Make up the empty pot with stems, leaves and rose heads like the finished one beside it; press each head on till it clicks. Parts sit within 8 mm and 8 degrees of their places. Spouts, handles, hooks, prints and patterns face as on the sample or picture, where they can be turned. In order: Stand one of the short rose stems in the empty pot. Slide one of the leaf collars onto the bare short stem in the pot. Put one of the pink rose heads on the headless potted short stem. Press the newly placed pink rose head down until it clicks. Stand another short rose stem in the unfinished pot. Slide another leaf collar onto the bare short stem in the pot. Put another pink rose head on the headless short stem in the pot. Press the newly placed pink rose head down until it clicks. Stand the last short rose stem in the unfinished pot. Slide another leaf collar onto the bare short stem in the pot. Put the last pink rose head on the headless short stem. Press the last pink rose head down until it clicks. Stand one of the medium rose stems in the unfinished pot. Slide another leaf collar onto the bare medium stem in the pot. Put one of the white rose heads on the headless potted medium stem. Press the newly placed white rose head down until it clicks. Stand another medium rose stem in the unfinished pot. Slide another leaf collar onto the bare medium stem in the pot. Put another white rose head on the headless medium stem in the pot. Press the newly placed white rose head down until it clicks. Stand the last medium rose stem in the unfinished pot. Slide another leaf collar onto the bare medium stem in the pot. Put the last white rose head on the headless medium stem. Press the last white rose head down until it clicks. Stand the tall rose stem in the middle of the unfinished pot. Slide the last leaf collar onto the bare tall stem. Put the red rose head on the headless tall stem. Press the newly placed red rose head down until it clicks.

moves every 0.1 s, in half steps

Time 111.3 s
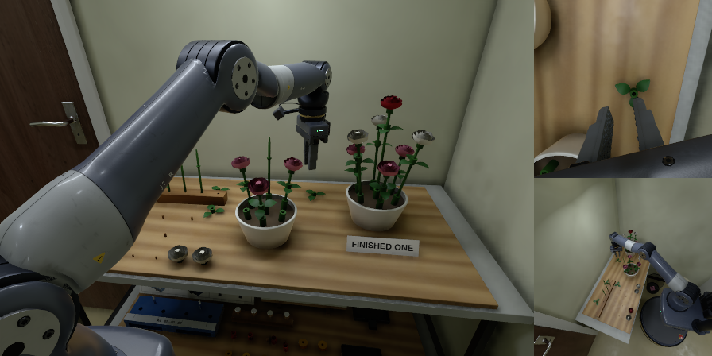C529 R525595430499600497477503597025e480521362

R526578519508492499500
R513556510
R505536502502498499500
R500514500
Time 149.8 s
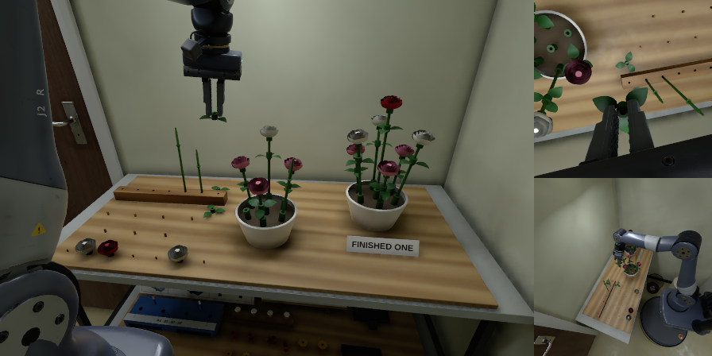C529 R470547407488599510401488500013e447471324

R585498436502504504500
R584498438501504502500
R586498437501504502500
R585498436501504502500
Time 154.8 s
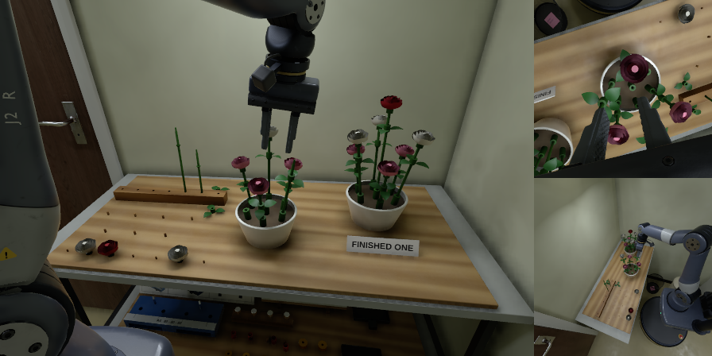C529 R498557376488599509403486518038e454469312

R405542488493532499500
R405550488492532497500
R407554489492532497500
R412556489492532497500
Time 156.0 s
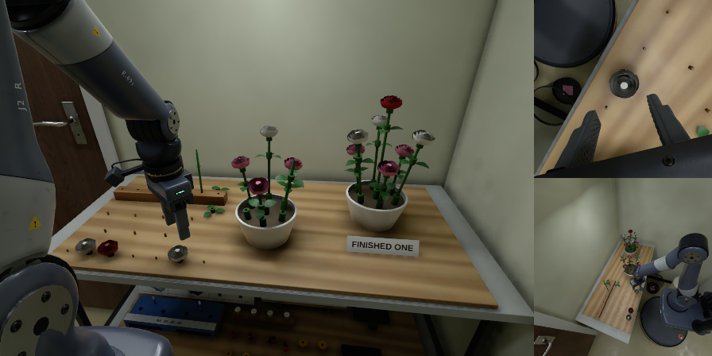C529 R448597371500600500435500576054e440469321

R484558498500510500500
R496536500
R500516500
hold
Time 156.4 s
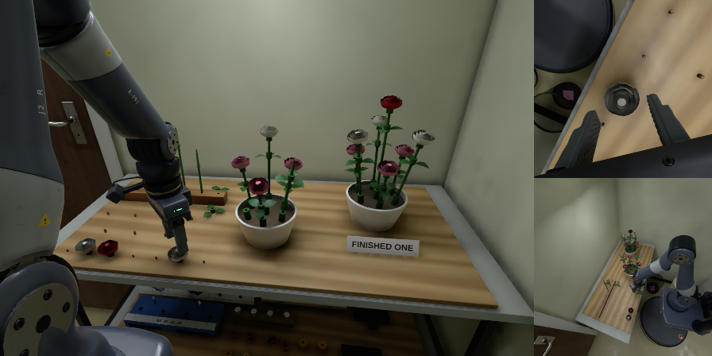C529 R446606370500600500439500579054e440473329

hold
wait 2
R500514496
R498528496
R499536498
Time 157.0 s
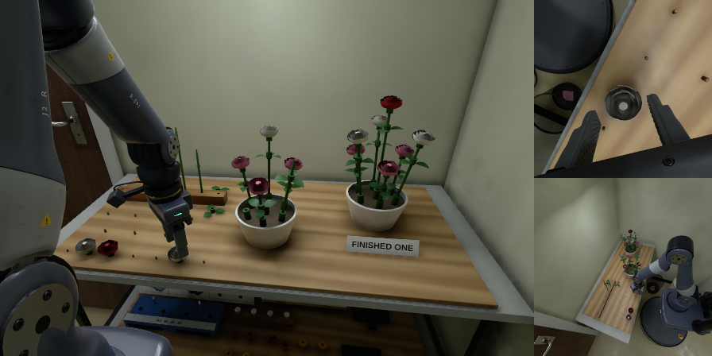C529 R446609370500600500439500579054e440474332

R499534498
R502526499
R500516500
R500508500
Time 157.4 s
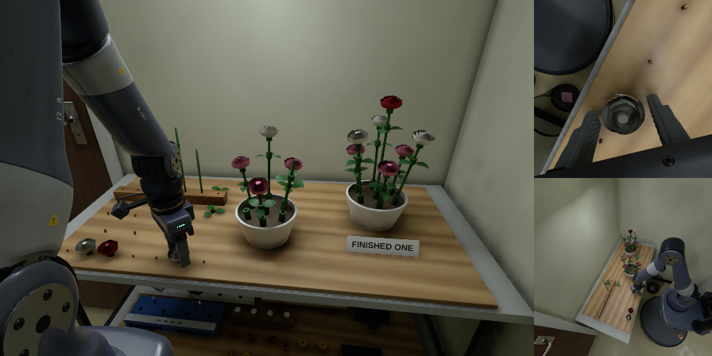C529 R446615370500600500439500579054e441477338

hold
hold
R502498499500500500478
hold
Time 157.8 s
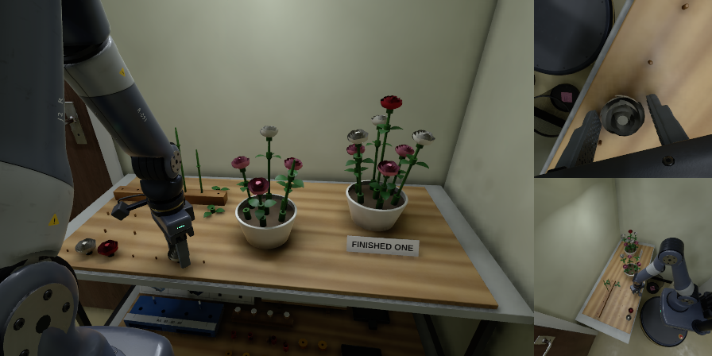C529 R446615370500600500439500579048e441477338

hold
hold
hold
hold
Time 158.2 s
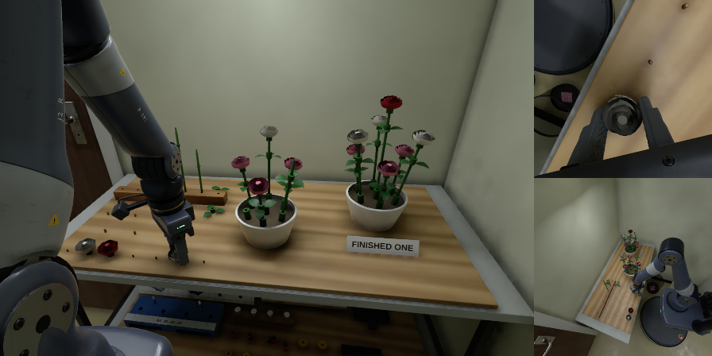C529 R446615370500600500439500579036e441477338

hold
hold
R499478498500500500497
R502454499
R515428500
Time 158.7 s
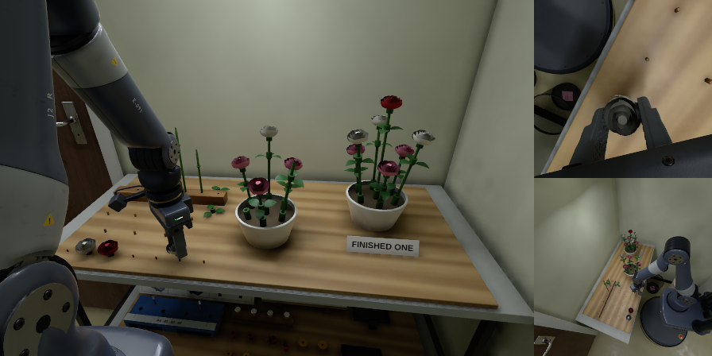C529 R446608370500600500439500579034e440475333

R531410501503500503500
R547404503504500505500
R562408505502500505500
R573416507502500505500
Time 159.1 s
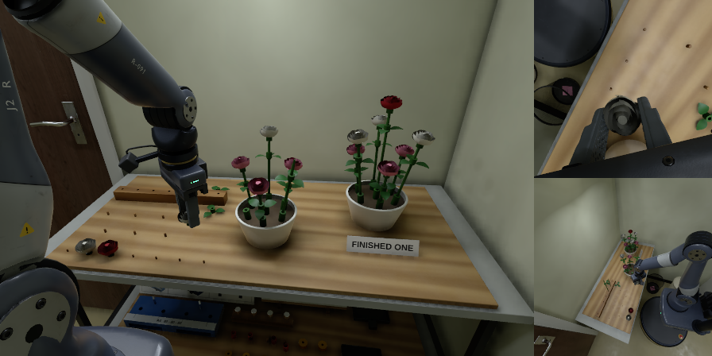C529 R455591371497600502439496579034e441468316

R580422508504500505500
R583426509504500505500
R584428511502500505500
R586432510502500505500
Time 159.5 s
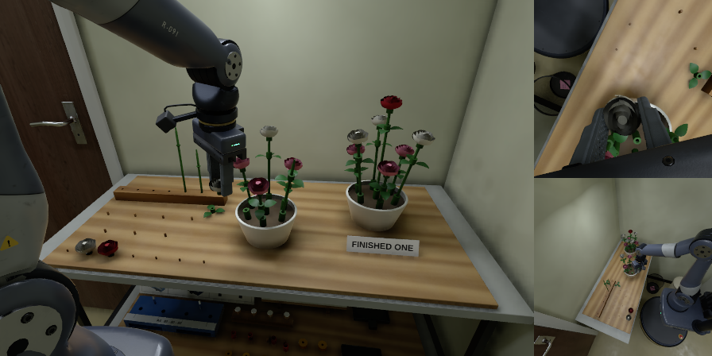C529 R475572373492600506439491579034e444466309

R588432511504500505500
R588434511504500505500
R590434510504500505500
R590438510504500505500
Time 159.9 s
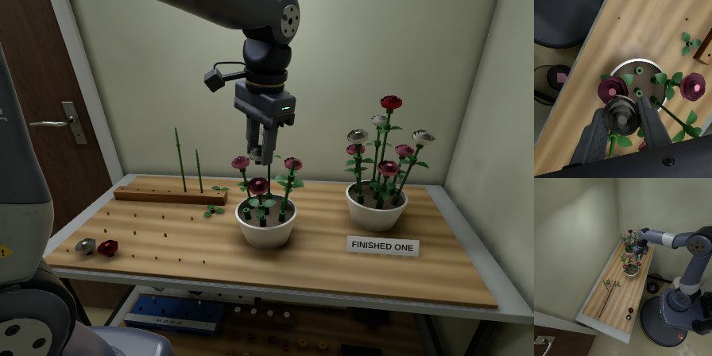C529 R495558376488599509440485578034e450467310

R586442512504500505500
R577454510
R562468507501500502500
R538490507
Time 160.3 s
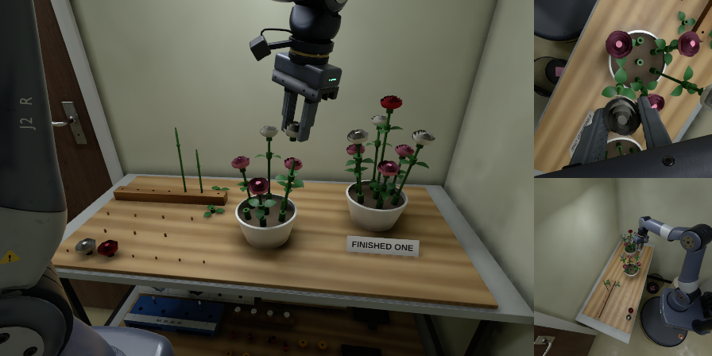C529 R509550377485598510440483578034e458470314

R518508505
hold
R500504500
hold
hold
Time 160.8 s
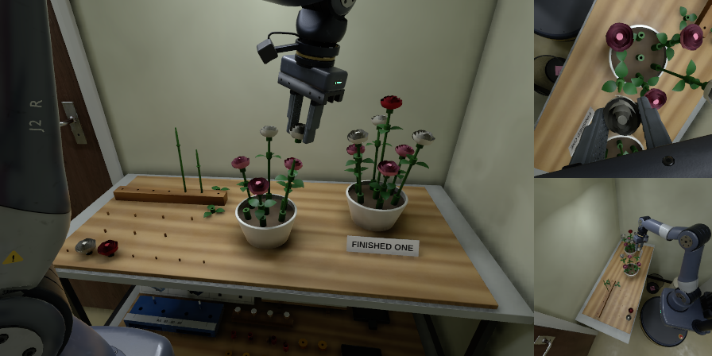C529 R512551378485598510440483578034e460471315

R496514495503500501500
R493530490505500502500
R493536494
R494532501503500501500
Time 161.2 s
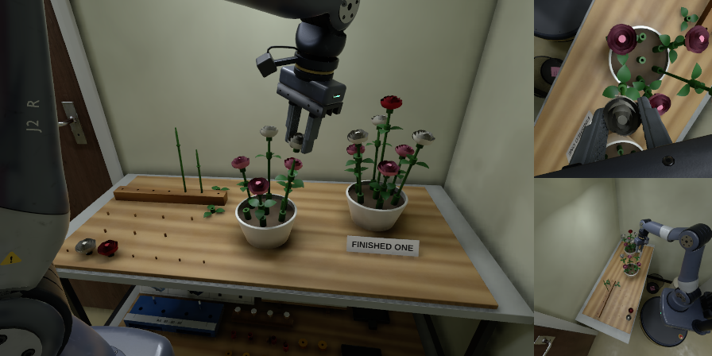C529 R511555377484598513440480578034e460471315

R495526502
R498516501
R498506501
R498500501500500500494
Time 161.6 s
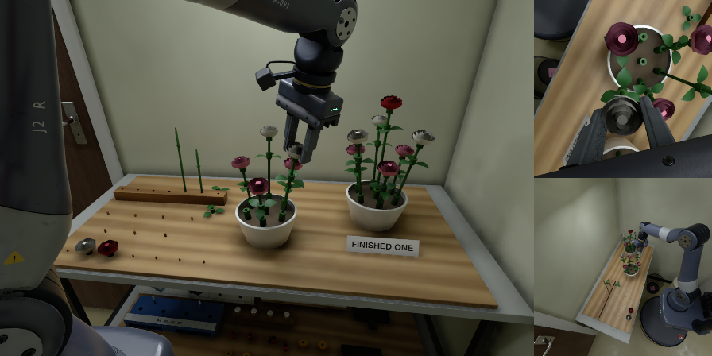C529 R510560378484598513440480578038e461472316

hold
hold
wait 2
R499504498500500500506
R499506498500500500510
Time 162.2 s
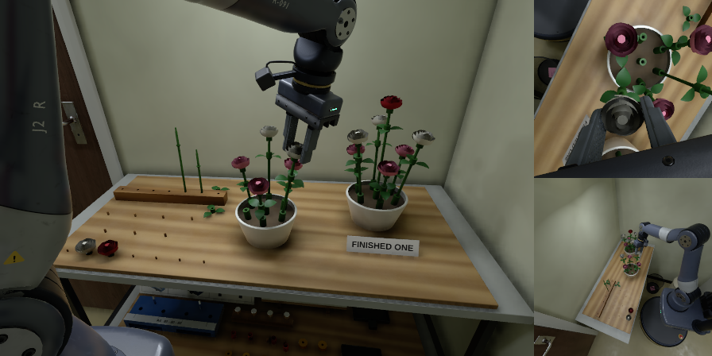C529 R510560378484598513440480578039e461472316

R500504500
hold
hold
hold
R499490498
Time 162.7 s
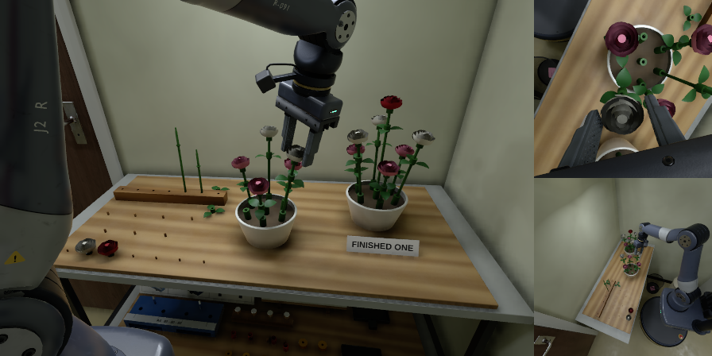C529 R510561378484598513440480578049e461472316

R502480495
R504472494
R505472496
R503478497
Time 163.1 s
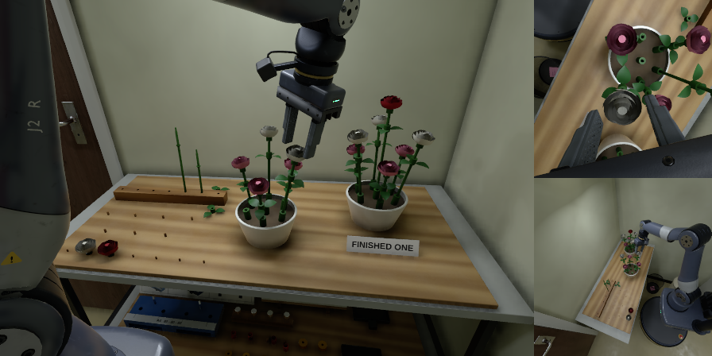C529 R511556377484598513440480578049e460471315

R501488497500500500463
hold
hold
R498502501
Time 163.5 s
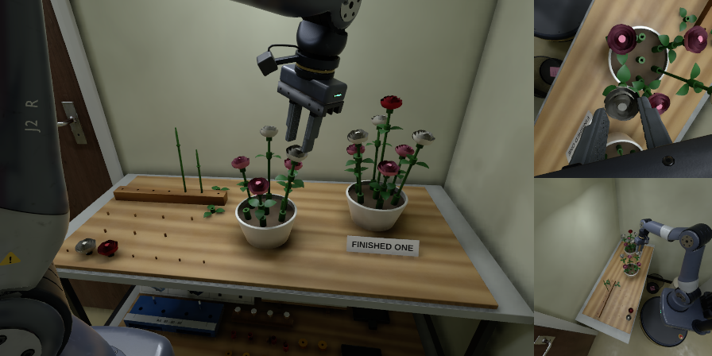C529 R511555377484598513440480578034e460471314

R498506501
R498510501
R498510501
R497512499
